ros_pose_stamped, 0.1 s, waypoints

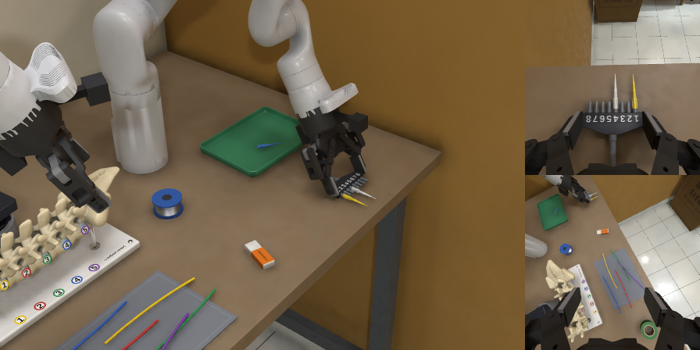R 356 -53 1106, 14 46 -87, 86 -50 -12, 85. L 433 464 820, 49 -5 -87, -11 -99 0, 79. Camera 965 -546 1640, -47 66 -58, 83 56 -3
right_pose: {position: {x: 0.3560, y: -0.0534, z: 1.1056}, orientation: {x: -0.846, y: -0.471, z: -0.180, w: 0.174}}
right_gripper: {position: 0.0853}
left_pose: {position: {x: 0.4328, y: 0.4643, z: 0.8196}, orientation: {x: 0.965, y: -0.051, z: 0.257, w: 0.013}}
left_gripper: {position: 0.0786}

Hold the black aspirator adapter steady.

right_pose: {position: {x: 0.3560, y: -0.0534, z: 1.1057}, orientation: {x: -0.846, y: -0.471, z: -0.181, w: 0.174}}
left_pose: {position: {x: 0.4322, y: 0.4639, z: 0.8203}, orientation: {x: 0.965, y: -0.051, z: 0.257, w: 0.014}}
left_gripper: {position: 0.0695}
